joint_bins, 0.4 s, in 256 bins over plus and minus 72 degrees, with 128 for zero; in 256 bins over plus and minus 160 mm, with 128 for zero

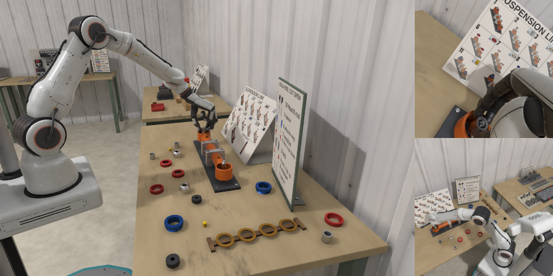R joints -19 31 93 -53 38 61, 738 168 98, -1 0 -100, 94 -33 -1, 18, tips 22 46 177, 34 85 178, 9 86 178, -14 60 80, -31 60 73. Torso joints 529. Base. Camera 115 -902 549, 48 79 -38, 85 -53 -3

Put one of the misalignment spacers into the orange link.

128 127 128 129 129 126 51 128 122 128 128 134 128 128 134 128 128 128 130 128 127 129 128 128 128 128
